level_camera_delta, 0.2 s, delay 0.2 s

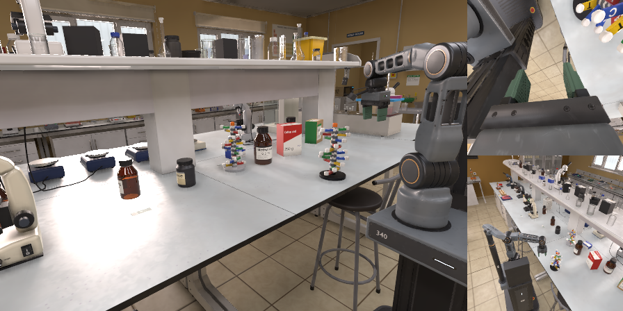R 568 158 1095, 6 100 3, -33 -1 94, 60. Base. Camera 1369, -1 26 97, 100 5 0

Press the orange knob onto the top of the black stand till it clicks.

R505501492499498499500 B500500500
